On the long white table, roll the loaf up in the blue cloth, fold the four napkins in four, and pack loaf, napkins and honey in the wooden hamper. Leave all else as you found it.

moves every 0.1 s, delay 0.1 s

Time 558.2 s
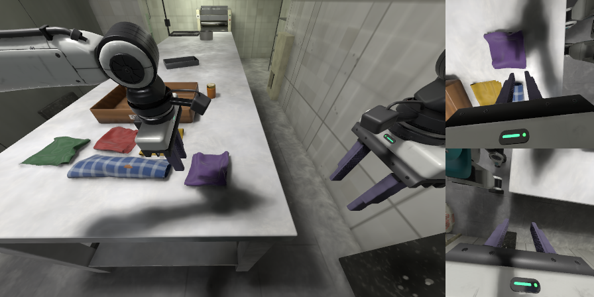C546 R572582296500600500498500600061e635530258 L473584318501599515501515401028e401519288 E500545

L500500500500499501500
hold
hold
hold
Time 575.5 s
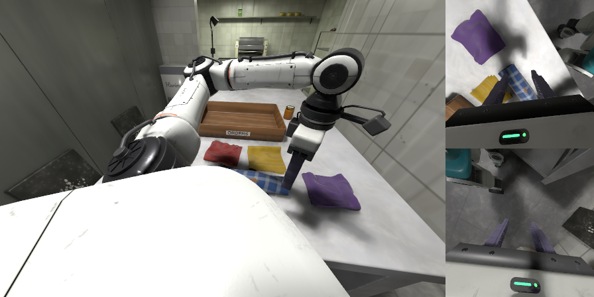C539 R585585187500600500595500532061e568532115 L548585324501600504443504418070e489530363 E572538

L469503520499485501506
L470503520499485500500
L470503520499486500506
L469503521499486500500
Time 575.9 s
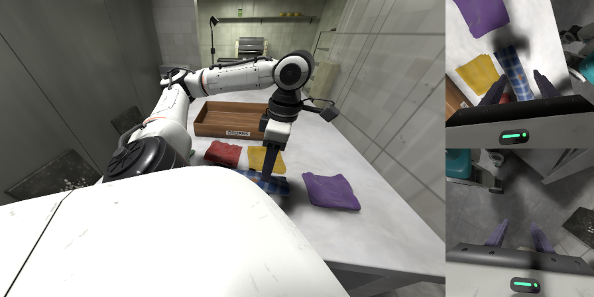C539 R585585187500600500595500532061e568532115 L535586333501600502463502407082e471537364 E572538

L470503521499486501506
L469503520499486501500
L472503519499486500500
L483502512500491500500
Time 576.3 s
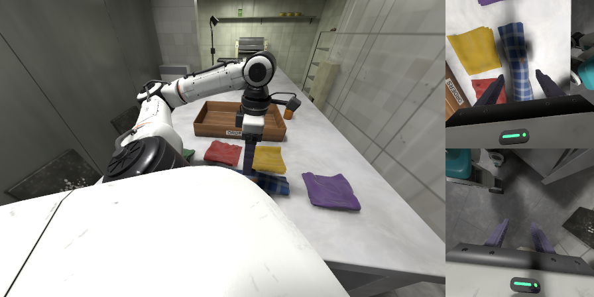C539 R585585187500600500595500532061e568532115 L521587342501600500484500401088e454545361 E572538

L494501504
L500500500
hold
hold
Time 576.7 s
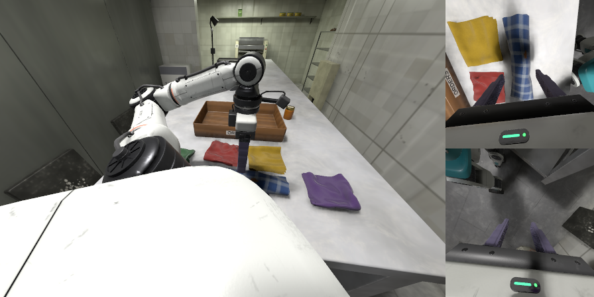C539 R585585187500600500595500532061e568532115 L518588344500600500489500401088e449547359 E572538

hold
L502508499500501500500
L504516498500502500500e501504499
L505519498500503501500
L505518497500503500500
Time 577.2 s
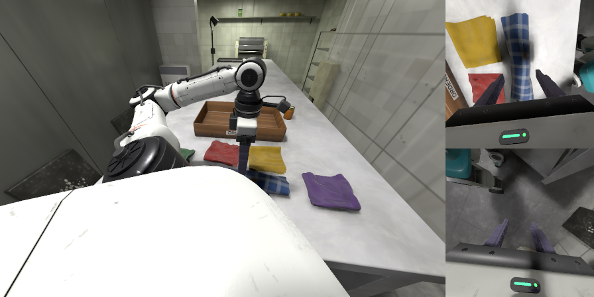C539 R585585187500600500595500532061e569532115 L519591344500600500488500401088e449548359 E572538

L504518497500502500500
L504518498500502500500
L503519499
L501519500
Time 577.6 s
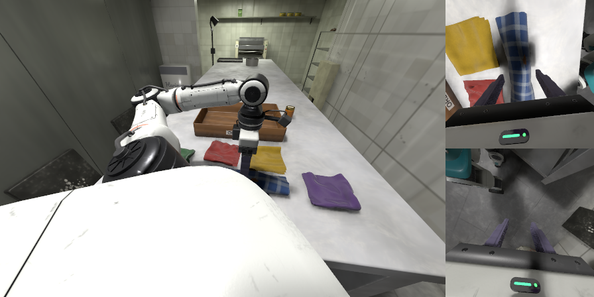C539 R585585187500600500595500532061e569532115 L521599342499600500484500401088e450548359 E572538

L500519500
L500519499500500499497
L500519500500500499497
L500517500
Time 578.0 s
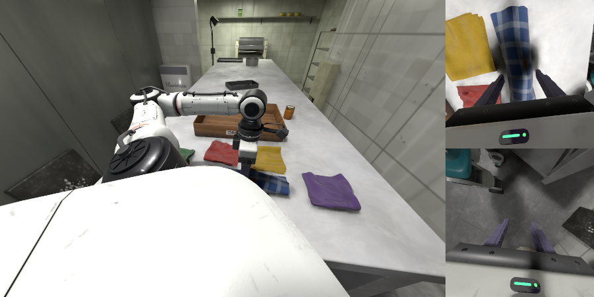C539 R585585187500600500595500532061e569532115 L521608342500600500484500401088e449548358 E572538

L500510500
L500503500
hold
hold
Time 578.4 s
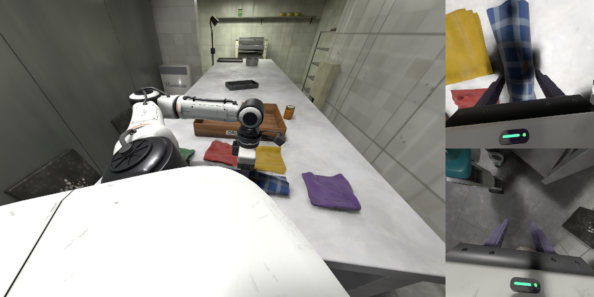C539 R585585187500600500595500532061e569532115 L521613342500600500484500401085e448548358 E572538

hold
hold
L500500500500500500492
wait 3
L500500500500500500492
hold
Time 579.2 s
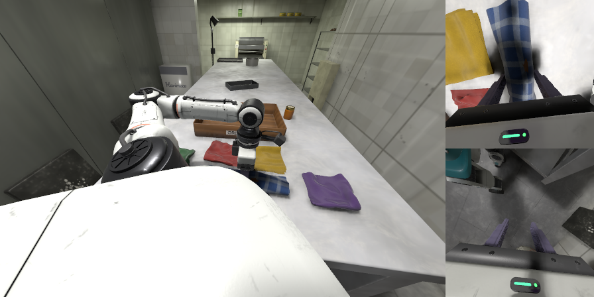C539 R585585187500600500595500532061e568532115 L521613342500600500484500401070e448548358 E572538

L500500500500500500492
hold
L500500500500500500492
hold
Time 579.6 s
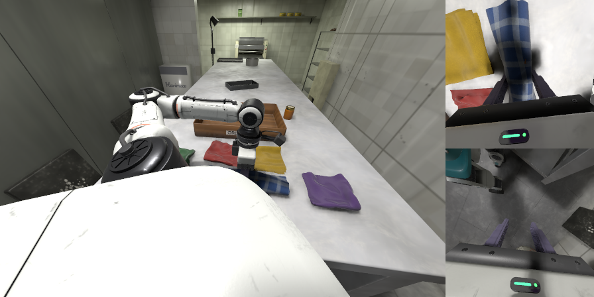C539 R585585187500600500595500532061e569532115 L521613342500600500484500401062e448548358 E572538

L500500500500500500492
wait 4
L500491501
L500482502
L500477502
L500476502
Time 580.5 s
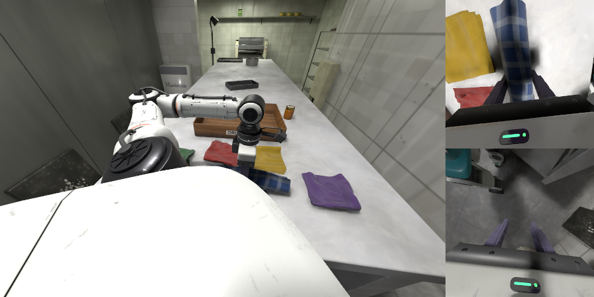C539 R585585187500600500595500532061e568532115 L521609343500600500484500401062e448548358 E572538

L499477505
L499479509
L499480511
L499480510
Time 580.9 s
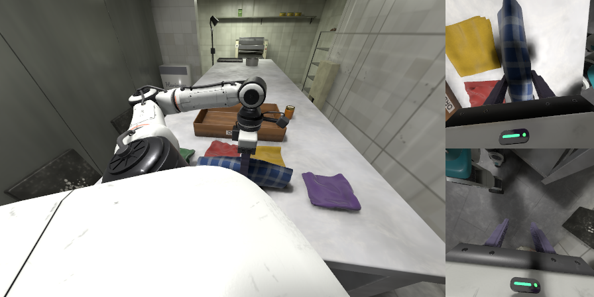C539 R585585187500600500595500532061e568532115 L521599345500600500484500401062e448547358 E572538

L499480510
L499481511
L499484514e504501501
L498488517e503504500
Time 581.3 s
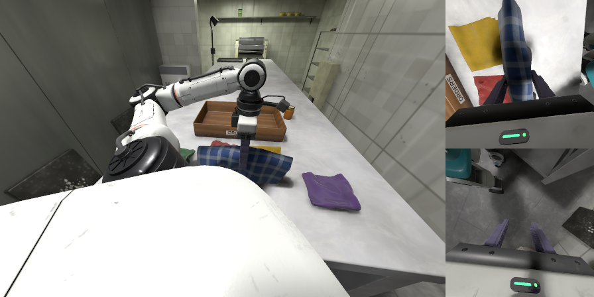C539 R585585187500600500595500532061e568532115 L520591350500600500484500401062e449547359 E572538

L497491519501500500500
L497492521
L497493521502500500500
L498493521
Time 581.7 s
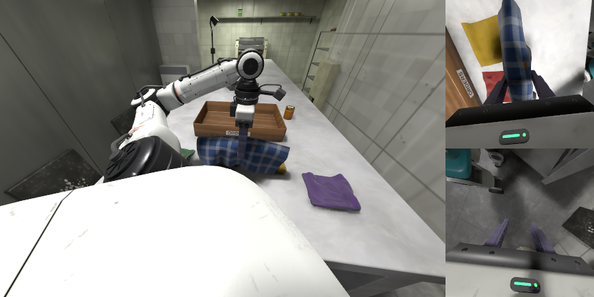C539 R585585187500600500595500532061e569532115 L519587358500600500484500401062e450548359 E572538

L498492521
L498492521502500500500
L498493521
L497493521
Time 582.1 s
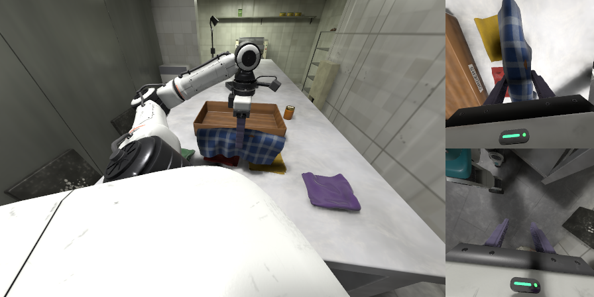C539 R585585187500600500595500532061e568532115 L518584367500600502483502401062e450548359 E572538

L497492521501500500500
L498492521502500500500
L498492521e501494502
L498493519e501493501
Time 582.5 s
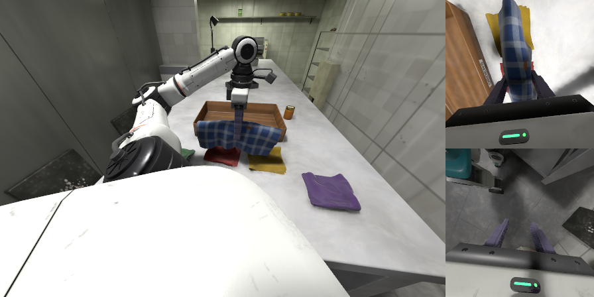C539 R585585187500600500595500532061e568532115 L517581377501600504483504401062e451547359 E572538

L498496512501500500500
hold
hold
hold
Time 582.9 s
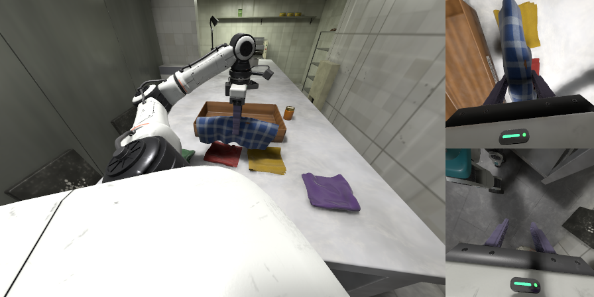C539 R585586187500600500595500532061e568532115 L516580382500600505483505402062e451546359 E572538

hold
hold
hold
hold
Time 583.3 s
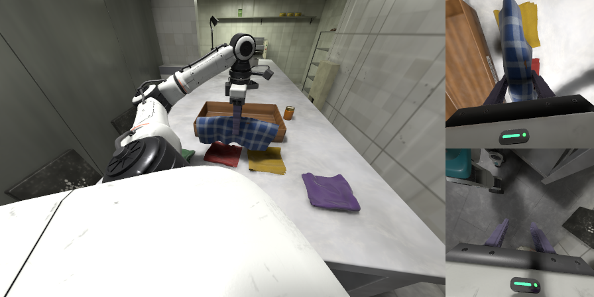C539 R585586187500600500595500532061e568532115 L516580382501600505483505402062e451546359 E572538

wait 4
L500496511503500500500
L500493523505499500500
L500492528505499499500
L499492528506499499500
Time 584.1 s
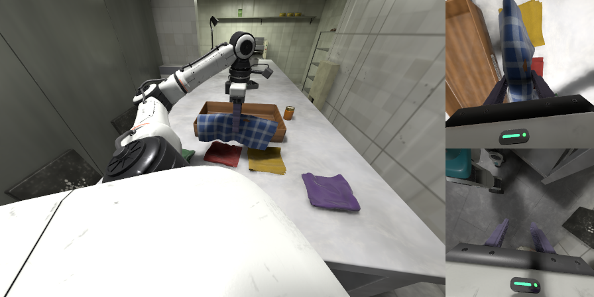C539 R585586187500600500595500532061e568532115 L516579387501600508484508402062e452545360 E572538

L499492527507500499500
L499492527507500499500
L500492527506499499500
L500492527506499500500
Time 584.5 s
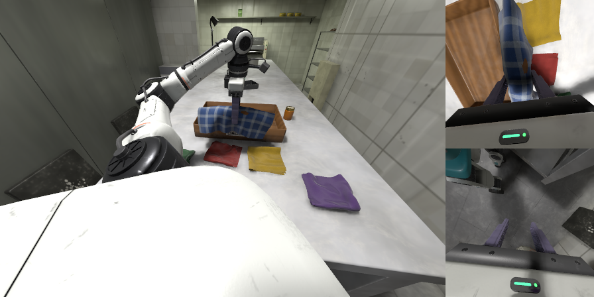C539 R585586187500600500595500532061e568532115 L516576399502598517485517403062e454544360 E572538

L500494527506499500500
L500496527507499499500
L500498528507500499500
L501499528506500499500
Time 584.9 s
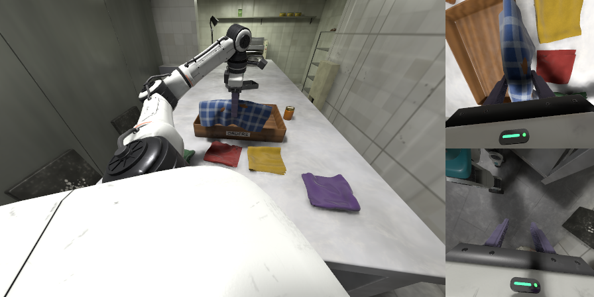C539 R585586187500600500595500532061e568532115 L516573411502597526486526404062e456543361 E572538

L502499528506499499500
L502499528507499499500
L501499527507499499500
L501499527506499499500
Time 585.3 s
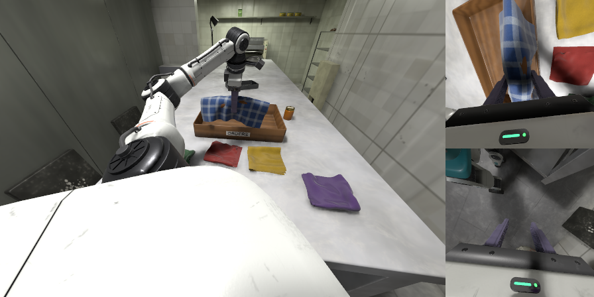C539 R585586187500600500595500532061e568532115 L516573424503594535487535407062e458542362 E572538

L501499528506500499500
L502498528507500498500
L502498527507499498500
L501499527506499499500
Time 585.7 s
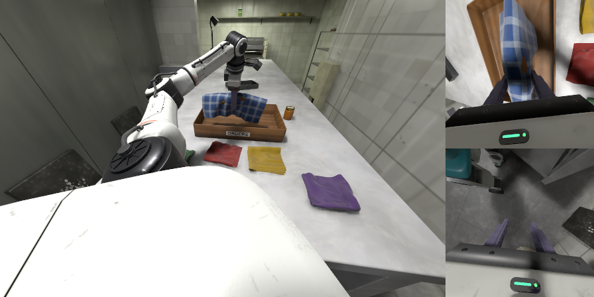C539 R585586187500600500595500532061e568532115 L516574436505590543489543411062e460542362 E572538

L501500527506500499500
L502500527507500499500
L501503526507499499500
L502505526506500499500
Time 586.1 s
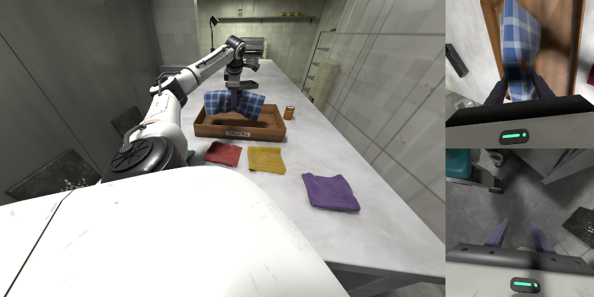C539 R585586187500600500595500532061e568532115 L517574449506586551490551415062e464541363 E572538

L503506526506500500500
L503507526506500500500
L502507525506500499500
L502506525506500499500
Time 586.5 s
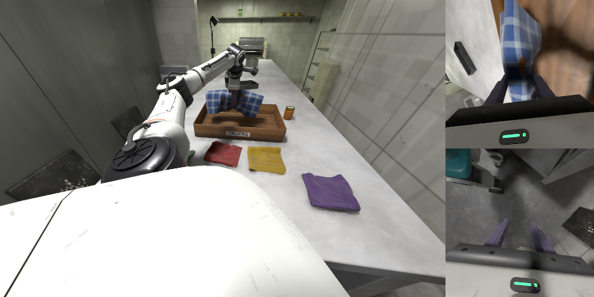C539 R585586187500600500595500532061e568532115 L518577460506581558491558419061e468541364 E572538

L503506526506500499500
L503507525506500499500
L502511522505500500500
L502515518504500500500
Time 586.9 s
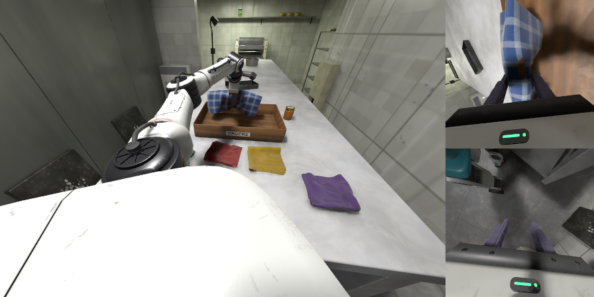C539 R585586187500600500595500532061e568532115 L519581472507576565492565425061e475541365 E572538

L502518516504500499500
L502518513503500499500
L501511507
L501503502
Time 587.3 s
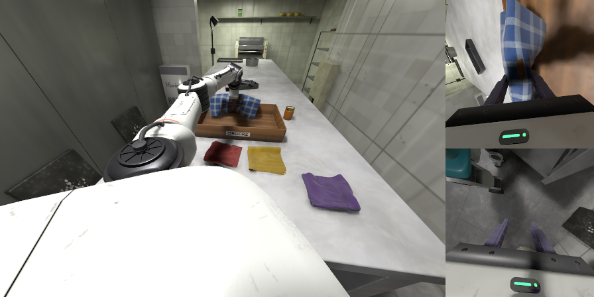C539 R585585187500600500595500532061e568532115 L519589479508572569492569428061e482543365 E572538

hold
hold
hold
L500499499501500500500
